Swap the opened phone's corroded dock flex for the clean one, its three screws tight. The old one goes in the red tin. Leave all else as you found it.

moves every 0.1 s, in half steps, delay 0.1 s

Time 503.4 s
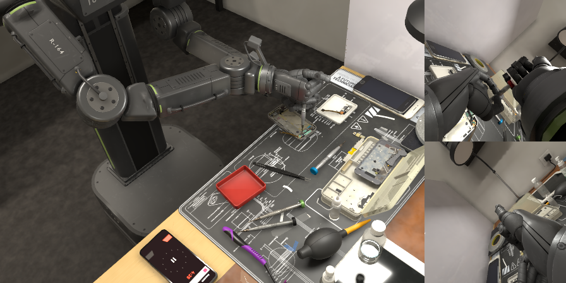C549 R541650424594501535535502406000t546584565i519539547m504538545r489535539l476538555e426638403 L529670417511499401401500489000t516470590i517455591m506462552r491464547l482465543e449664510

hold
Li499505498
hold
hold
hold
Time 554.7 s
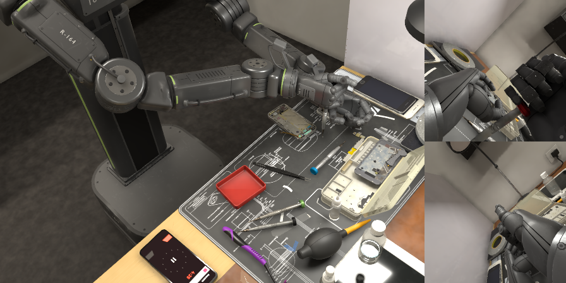C549 R553652421594504535535501406000t546584565i519539547m504538545r489535539l476537553e435634410 L551671406481500402402500519012t514478591i515443592m505463562r491467556l482467550e488659508

hold
hold
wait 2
R498498500
hold
R500498500
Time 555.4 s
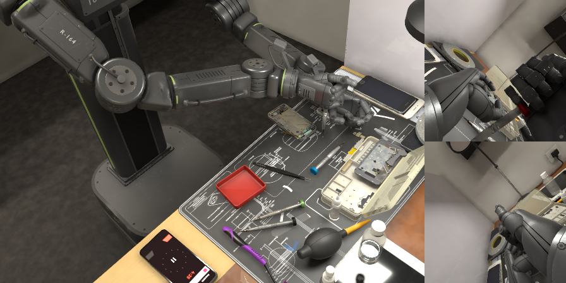C549 R553652421594504535535501406000t546584565i519539547m504538545r489535539l476537553e435634410 L551671406481500402402500519012t514478591i515443592m505463562r491467556l482467550e488659508

hold
hold
hold
hold
hold
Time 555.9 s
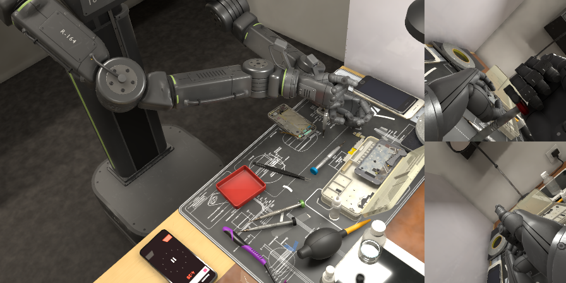C549 R553652421594504535535501406000t546584565i519539547m504538545r489535539l476537553e435634410 L551671406481500402402500519012t514478591i515443592m505463562r491467556l482467550e488659508

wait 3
R498494500
R496492500
R496490500
R496490500
hold
